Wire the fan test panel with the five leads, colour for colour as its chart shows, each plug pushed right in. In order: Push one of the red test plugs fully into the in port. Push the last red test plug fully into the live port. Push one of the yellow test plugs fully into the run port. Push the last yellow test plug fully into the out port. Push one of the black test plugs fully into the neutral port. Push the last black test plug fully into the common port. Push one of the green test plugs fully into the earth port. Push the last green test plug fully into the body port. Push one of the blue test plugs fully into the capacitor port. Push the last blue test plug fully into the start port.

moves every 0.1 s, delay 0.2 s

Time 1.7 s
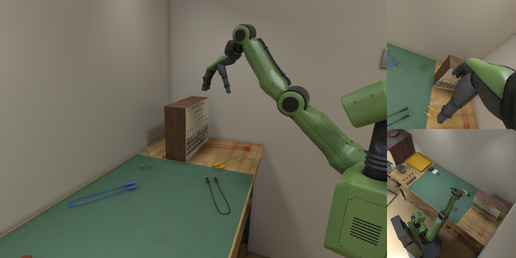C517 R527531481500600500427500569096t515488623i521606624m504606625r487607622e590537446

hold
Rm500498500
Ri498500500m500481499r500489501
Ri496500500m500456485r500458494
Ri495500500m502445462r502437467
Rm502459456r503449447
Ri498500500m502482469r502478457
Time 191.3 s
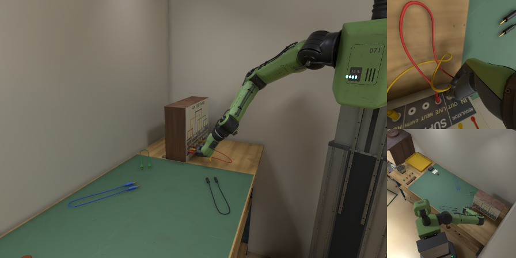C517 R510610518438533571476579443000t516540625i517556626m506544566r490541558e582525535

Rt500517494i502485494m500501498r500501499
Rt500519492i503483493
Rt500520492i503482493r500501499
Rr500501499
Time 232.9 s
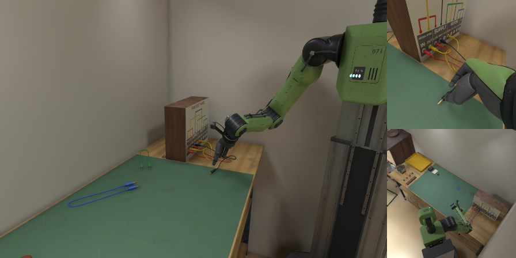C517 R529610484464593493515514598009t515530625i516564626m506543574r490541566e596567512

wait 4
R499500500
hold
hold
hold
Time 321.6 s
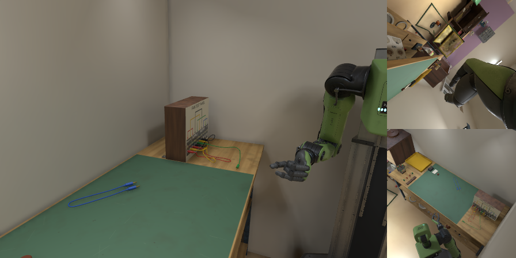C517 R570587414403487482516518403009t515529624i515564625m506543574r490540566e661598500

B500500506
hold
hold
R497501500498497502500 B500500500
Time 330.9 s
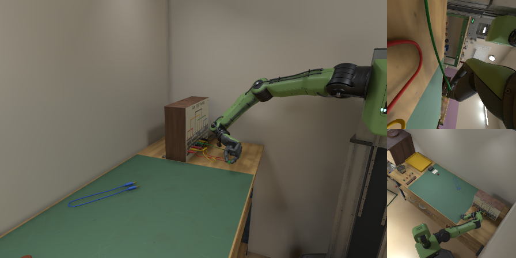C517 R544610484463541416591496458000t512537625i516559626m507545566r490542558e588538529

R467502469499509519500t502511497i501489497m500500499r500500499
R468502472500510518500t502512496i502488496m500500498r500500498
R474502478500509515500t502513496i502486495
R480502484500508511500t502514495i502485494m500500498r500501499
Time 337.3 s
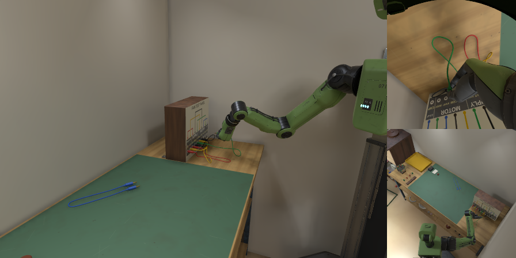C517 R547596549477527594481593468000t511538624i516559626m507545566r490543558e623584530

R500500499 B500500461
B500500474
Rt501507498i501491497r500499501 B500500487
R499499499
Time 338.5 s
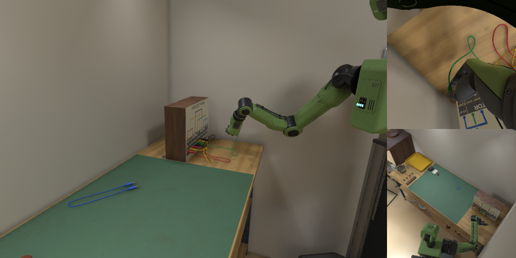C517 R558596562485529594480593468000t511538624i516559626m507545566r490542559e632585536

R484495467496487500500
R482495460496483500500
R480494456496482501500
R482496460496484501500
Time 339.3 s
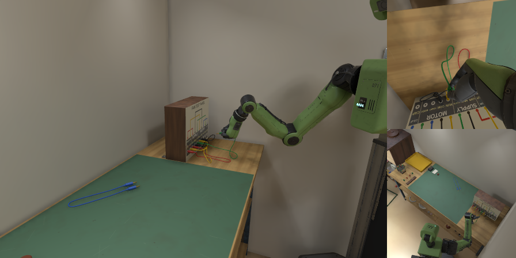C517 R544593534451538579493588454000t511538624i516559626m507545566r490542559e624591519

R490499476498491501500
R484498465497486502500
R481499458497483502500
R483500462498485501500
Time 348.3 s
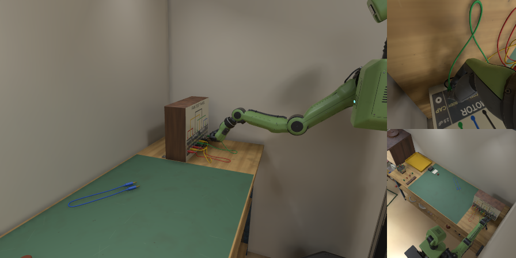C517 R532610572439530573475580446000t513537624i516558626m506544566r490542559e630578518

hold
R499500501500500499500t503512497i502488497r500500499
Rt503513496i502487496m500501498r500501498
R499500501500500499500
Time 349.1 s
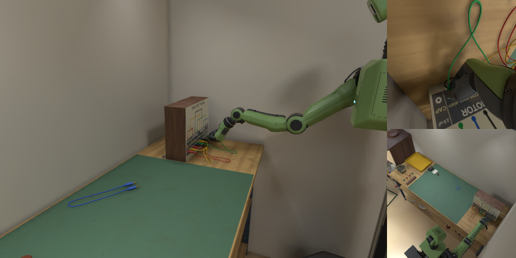C517 R532610572439532573477580445000t514537625i516558626m506545564r490543557e629576519

Rt503513496i502487495
Rt502513496
R498500501
R497500501
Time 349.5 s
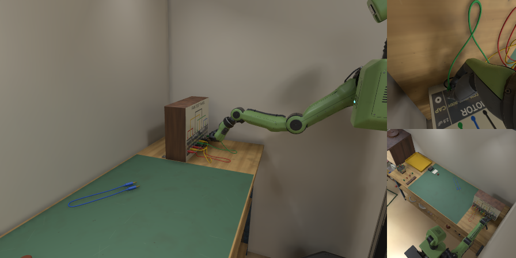C517 R532610572439532573477580445000t514537625i516557626m506545563r490543556e629576519

R496500501t502514495i502486495
R496500502t503517494i503484494
R495500502t503519493i503481493
R495499502500500500500t503521492i503479491
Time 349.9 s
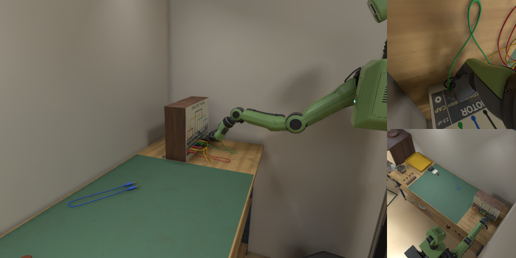C517 R531610572439532573477580445000t514537625i516558626m506545563r490543556e628575519

Rt504523491i503477490
Rt504526489i503475488
hold
R498500501
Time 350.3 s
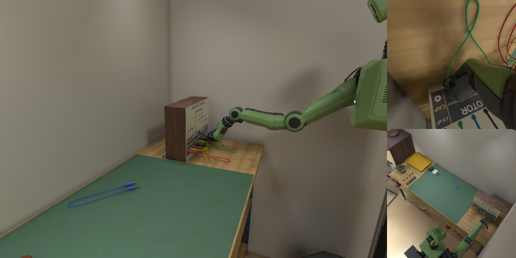C517 R530610572439532573477580445000t514538624i519558626m506545563r490543556e627574520

Rt505524490
R497501501t504517493i503481492m500500502r500499502
Rt502504498i500494497m500499507r500498506
R499501501t502494500i499504499r500498508
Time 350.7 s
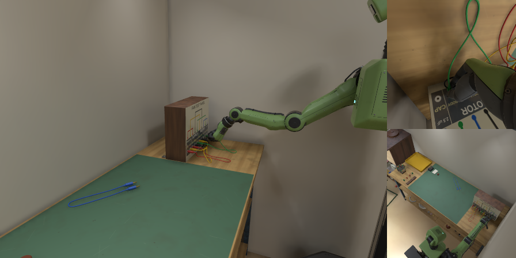C517 R530610572439532573477580445000t513538624i517558626m506545563r490543556e627574520

R501501500t501493500i497505499m500499508
R505501498t501493500i498505500r500499505
R509501496t501497500i498504500
R509500496t500499500m500501502
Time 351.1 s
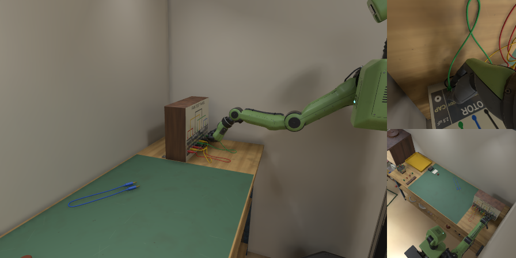C517 R530610573439532573477580445003t515534624i517560625m506543570r490541564e627574520

R507500497t500501500i499500500
R504500499i500499500m500500501
hold
Ri500499500
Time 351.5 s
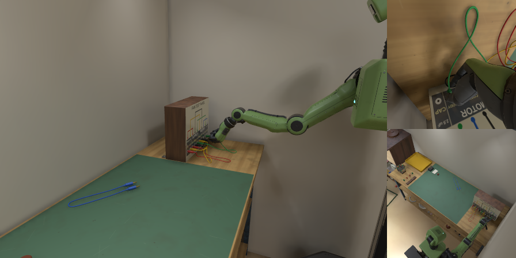C517 R533610571439532573477580445008t515531624i515564625m506544574r490540566e630578518

hold
R500500500t500503500i500497500
R499500500t500504500i501496500
hold
R499500500t500503500i501496500
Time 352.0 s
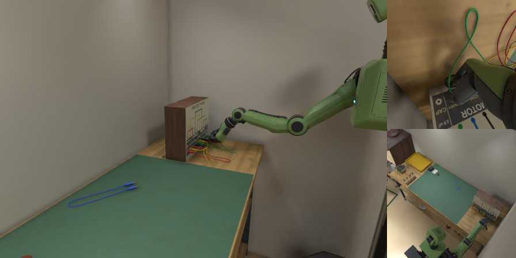C517 R533610571439532573477580445005t515533624i515562625m506543574r490540566e630578518

Rt500503500i500496500
Rt500503500i500496500
Rt500503500i500496500
Rt500499500i501495500
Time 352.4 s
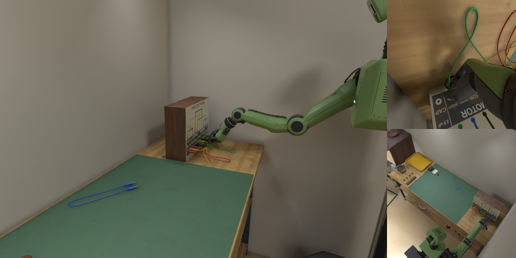C517 R533610571439532573477580445000t515537624i516557626m506543574r490540566e630578518

Rt500503499i501496499r500501499
Rt500507498i501493497m500500497r500500497
Ri501493497
Rm500500497r500500497
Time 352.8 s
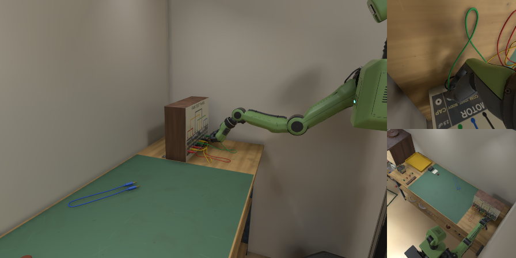C517 R533610571439532573477580445000t515537624i517555626m506543574r490540566e630578518

Ri501494498m500500497r500500497
Rm500500497r500500497
Rm500500497r500501497
hold
Rt500508498i501492498m500501498
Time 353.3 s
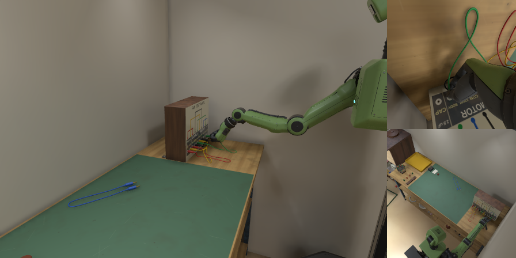C517 R533610571439532573477580445000t515538624i516555625m506543569r490540561e630578518

R498500501t500509497i501491497m500500497r500501498
R497500502m500500497
R495500503t501510497i502490496m500500497r500501498
R494499503t501512496i502488495m500501498r500501498
R493499503t501514495i502486494
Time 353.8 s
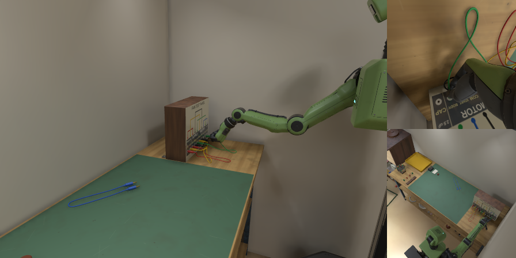C517 R533610571439532573477580445000t515538624i516554625m506544565r490542558e630577518

R492499504t501516494i503485494m500501499
Rt501518493i503483493
Rt501520492i503481491
hold
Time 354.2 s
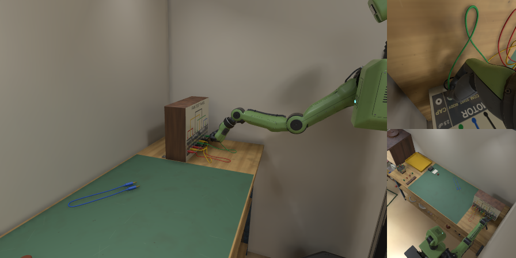C517 R532610572439532573477580445000t516538624i517554625m506545563r490543556e629576519

hold
hold
R498500502i500481492
R499501501t500512495i499486494m500499502r500499502
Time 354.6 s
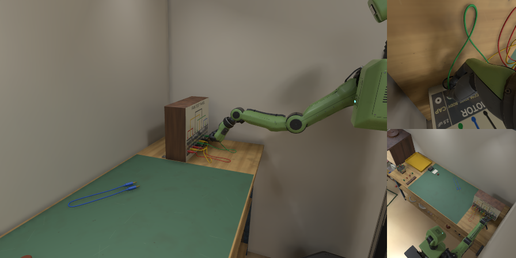C517 R532610572439532573477580445000t516539624i520554625m506545563r490543556e629576519

R501501500t499500499i498498498m500499506r500498506
R502500499t500492501i498508500m500499510r500498508
R502500499t500491501i498511500r500498507
Rt500491501i497511501m500500505r500500505
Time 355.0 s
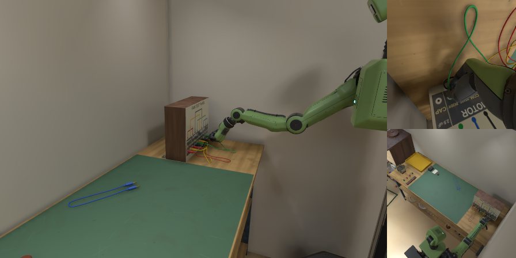C517 R532610572439532573477580445000t515538624i517554625m506544565r490542558e629577519

Rt500496500i499505500r500500502
Rm500500501
Rt500501500
R500499500i500499500
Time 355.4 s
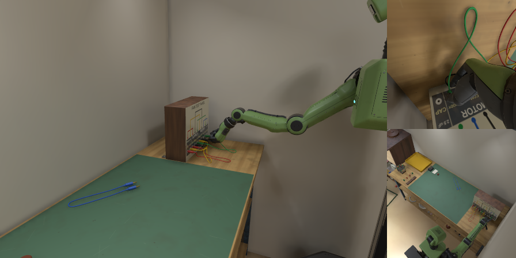C517 R533610571439532573477580445010t515529624i515564625m507544574r490540566e630577518

R503496496
R507492492499500500500
R511488489
R513484490499500501500
R513483492499501501500
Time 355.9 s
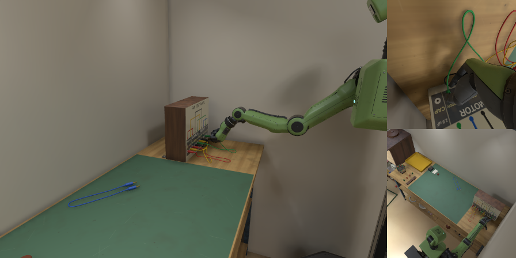C517 R534609570439532572477580445009t515530625i516564625m507544574r490540566e631579517

R514482495499501501500
R520474495498503502500
R526466495497505504500
R526467496497506505500
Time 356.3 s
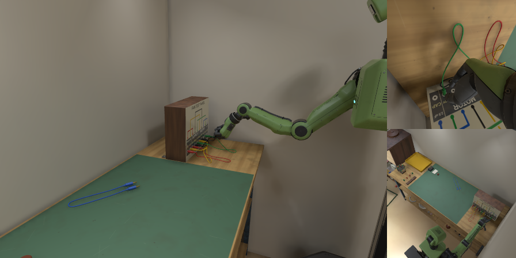C517 R539602566439533572476579444009t515530625i515564625m507544574r490540566e634583514

R522473498497507505500
R519477499497507505500
R520478498496507505500
R526476496496507505500
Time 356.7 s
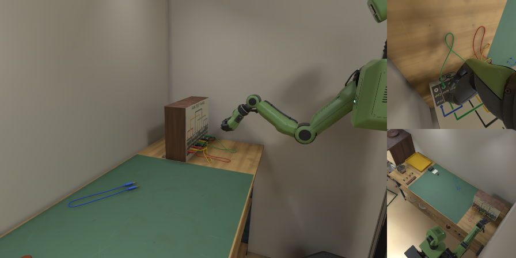C517 R549589564443532575466575443009t515530625i515564625m507544574r490540566e638587513

R531472495494509506500
R537471493491513509500
R541472492487517511500
R539478491485518511500
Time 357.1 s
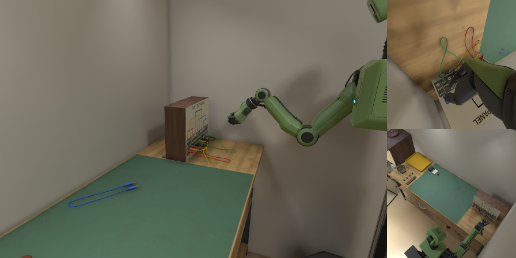C517 R560580562448533579455568442009t515530625i515564625m507544574r490540566e642590512

R534483492484518510500
R528487493485517509500
R525489493486515509500
R524491492487514509500
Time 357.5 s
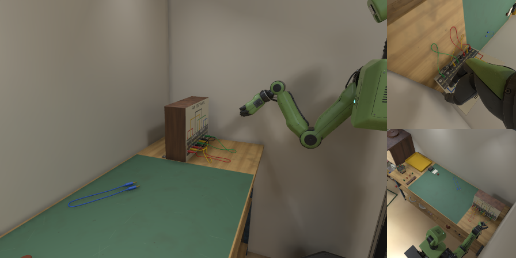C517 R576570559462542583432548445009t515530625i515564625m507544574r490540566e646592512

R524492491487514509500
R524492491487513508500
R522493491488512508500
R518494492490510507500
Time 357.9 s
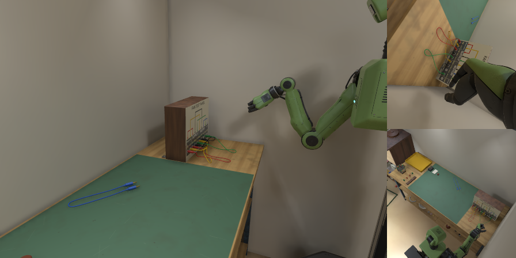C517 R587566554474555580415526455009t515530625i515564625m507544574r490540566e649594513

R513496494493507505500
R507498497496504502500
hold
R500499500
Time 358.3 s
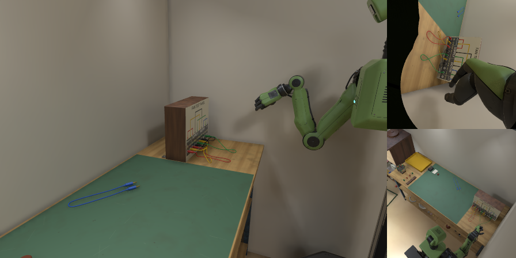C517 R594565551478562575408512463009t515530625i515564625m507544574r490540566e651595514

hold
hold
R500500500 B500500504
B500500512
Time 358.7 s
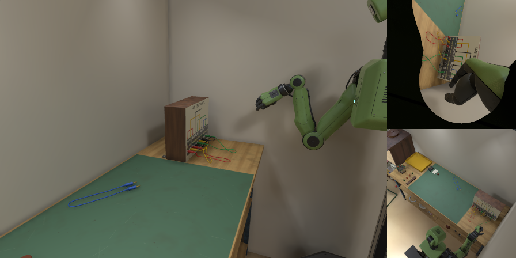C517 R595564551479563575408512464009t515530625i515564625m507544574r490540566e650594514

B500500522
B500500531
R499500499 B500500539
B500500547
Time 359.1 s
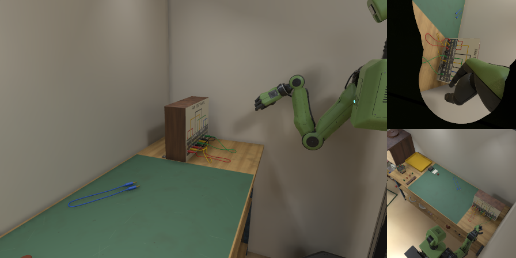C517 R592564548477563574409512461009t515530625i515564625m507544574r490540566e648594513

B500500554
B500500561
B500500567
R499500499 B500500573
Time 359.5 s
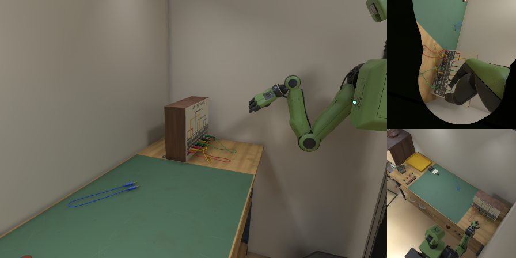C517 R578564533466563570416512448009t515530625i515564625m507544574r490540566e638594506

B500500577
B500500581
R500500499500500500500 B500500584
B500500587
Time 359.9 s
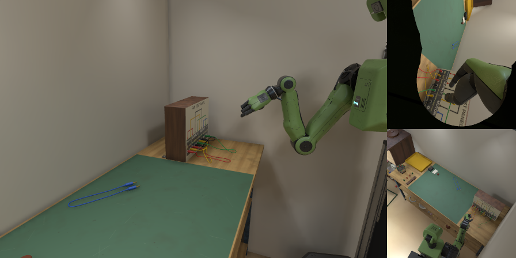C517 R562565509452563561428512431009t515530625i515564625m507544574r490540566e626594494

B500500588
B500500588
B500500587
B500500585
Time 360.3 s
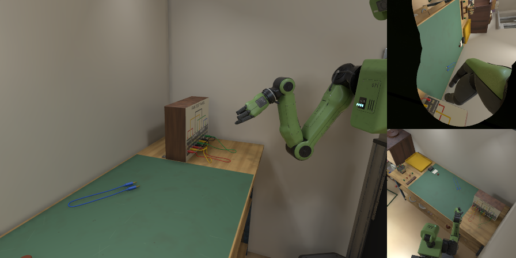C517 R551565477438563547448512416009t515530625i515564625m507544574r490540566e617594478

B500500582
B500500579
B500500575
B500500569
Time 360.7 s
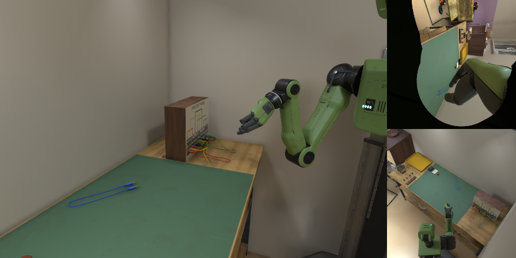C517 R548565448430563533467512407009t515530625i515564625m507544574r490540566e612594465

B500500563
B500500556
B500500549
R500499501 B500500541
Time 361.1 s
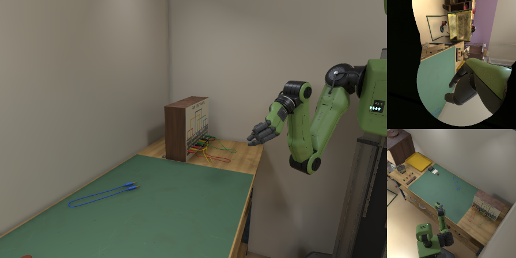C517 R551565420425563519486512402009t515530625i515564625m507544574r490540566e610594450

B500500533
B500500524
B500500515
R500500501
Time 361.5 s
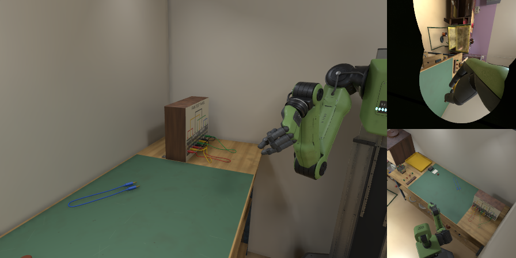C517 R555564403423563509499512401009t515530625i515564625m507544574r490540566e611594440

B505500503
B513500503
R499501499500500500500 B523500506
B532500509
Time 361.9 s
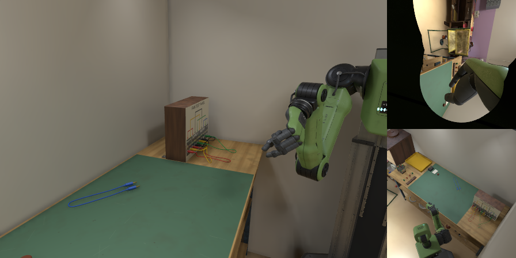C517 R556564400422563507501512401009t515530625i515564625m507544574r490540566e609594438

B541500513
B549501515
B556501517
B562501518
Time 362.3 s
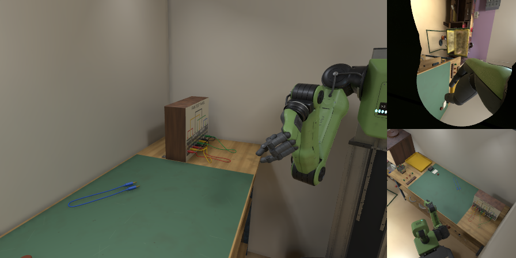C517 R547564387422563505504512401009t515530625i515564625m507544574r490540566e598594425

B567501519
R500500499 B571501521
B573502522
B574502522
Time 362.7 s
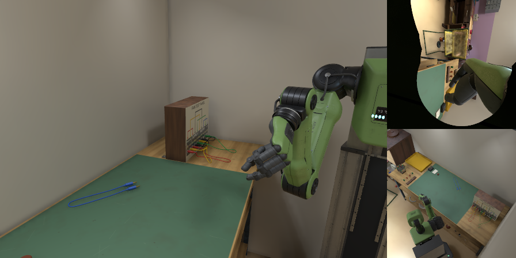C517 R533564366422563501508512401009t515530625i515564625m507544574r490540566e584594408

B573502521
B572501519
B569501519
B565501519
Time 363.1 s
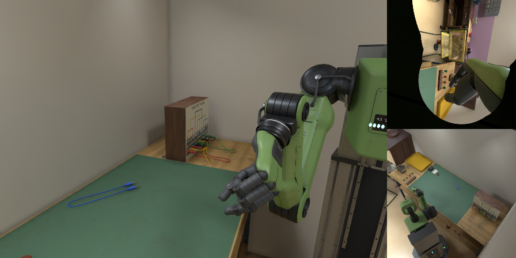C517 R516564335422563496515512402009t515530625i515564625m507544574r490540566e565594381

B559501518
B552501516
B545501513
B537501511
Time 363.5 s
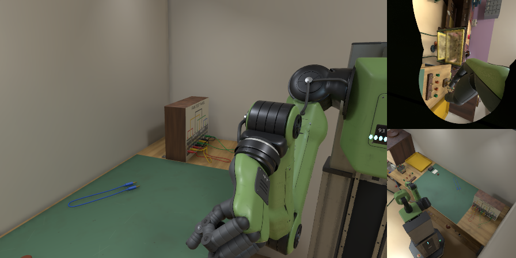C517 R503565308423563492520512403009t515530625i515564625m507544574r490540566e549594357

B528501507
B518500504
B508500501
hold
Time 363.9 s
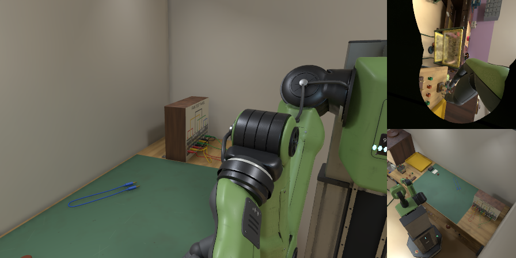C517 R495565290423563490523513404009t515530625i515564625m507544574r490540566e539594340

R501499502
hold
hold
R492502503501503500500 B500500500
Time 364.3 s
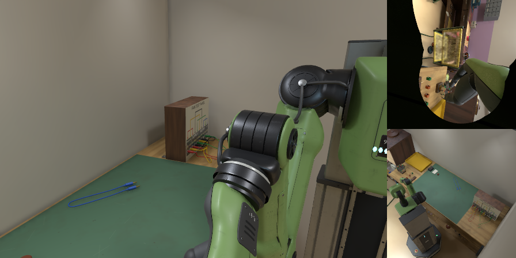C517 R495564290423563489523512404009t515530625i515564625m507544574r490540566e539594340

R484502507502506499500
R476503511502510499500
R471503514502512499500
R467503516503513499500
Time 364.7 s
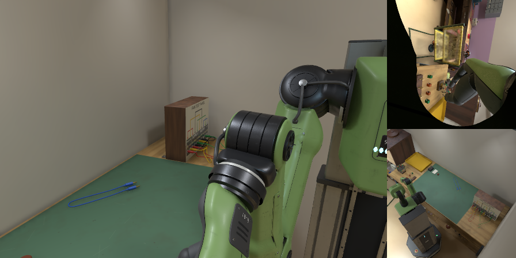C517 R491565292423563495518514403009t515530625i515564625m507544574r490540566e534594343

R466501518503514499500
R466499520502515500500
R465498523501516500500
R461498527501519500500
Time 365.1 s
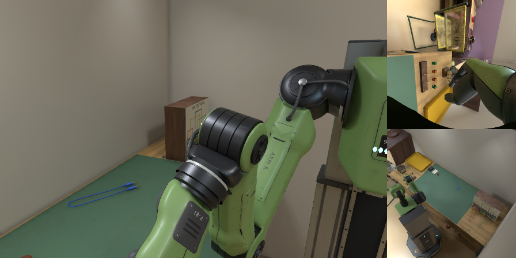C517 R478566299424564512499517402009t515530625i515564625m507544574r490540566e521590350

R457500531501521499500
R458503533501521499500
R463506532501520498500
R472506526501516498500
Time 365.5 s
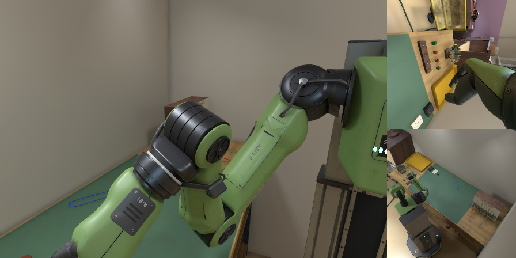C517 R462566312431565533473519406009t515530625i515564625m507544574r490540566e509584361

R479505521501513498500
R483504518501511499500
R484504518501510499500
R484503518500510500500
